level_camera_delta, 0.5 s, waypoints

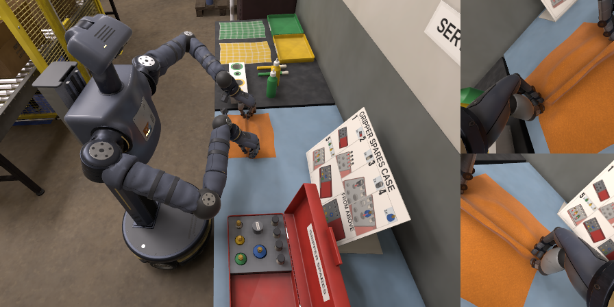R 48 865 706, 1 100 0, 99 -1 13, 6, tips 14 34 124, 21 56 125, 4 55 125, -13 50 122, -28 54 110. L 49 865 925, 1 100 0, -99 1 14, 2, tips 15 -34 125, 21 -50 126, 4 -52 126, -12 -48 121, -28 -53 109. Base. Camera 880, -3 78 63, 100 4 0

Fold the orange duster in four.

R498505500500500501494t500506500i500491499m500494500r500498499l500495500 L498505500500500501498t501486496i499508497m501505499r500501500l500503500 B500500500
